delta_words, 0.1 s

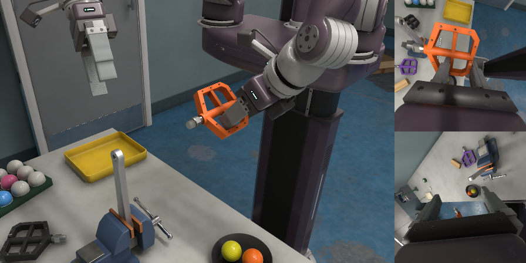R -161 229 556, 27 82 -51, -38 58 72, 94. L 78 302 574, -45 76 47, 72 -1 70, 45. Base. Camera 614, 1 51 86, 100 -1 0

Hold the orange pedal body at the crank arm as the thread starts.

R right 7 down 20 away 8 tipaway 7 ccw 10 tipleft 4 L right 0 tipaway 0 close 10 B500500500
